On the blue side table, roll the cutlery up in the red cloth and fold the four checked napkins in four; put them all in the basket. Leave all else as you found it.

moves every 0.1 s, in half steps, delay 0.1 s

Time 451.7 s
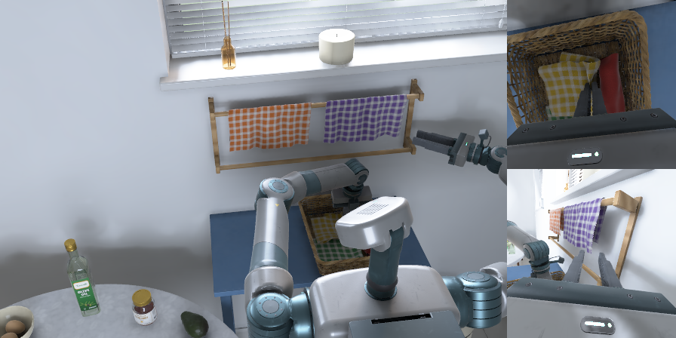C535 R632753645414496550550500586035e712771530 L577833627498599516600500510005e511749565

hold
L497498497
hold
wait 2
L498490499
L495480497502500499500
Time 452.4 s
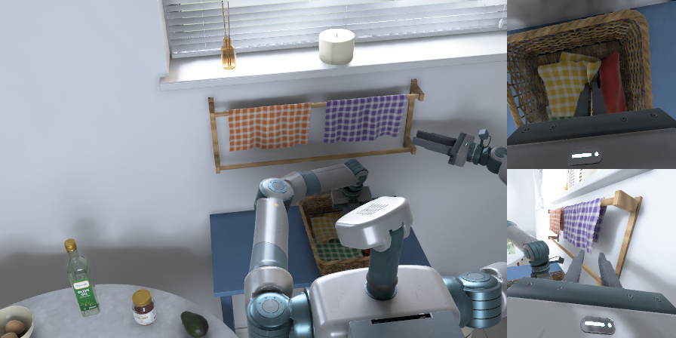C535 R632753645414496550550500586035e712771530 L577833627498599516600500510005e511749565

L493468496e496480499
L488458495e494472500
L486452495
L484448494
L480446495
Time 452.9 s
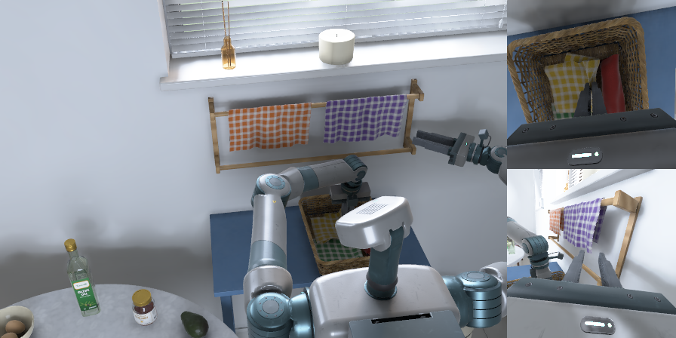C535 R632753645414496550550500586035e712771530 L575826627498598517600500510005e508743564

L476444494
L471442493
L471440491
L465440493
L462438491e471462491
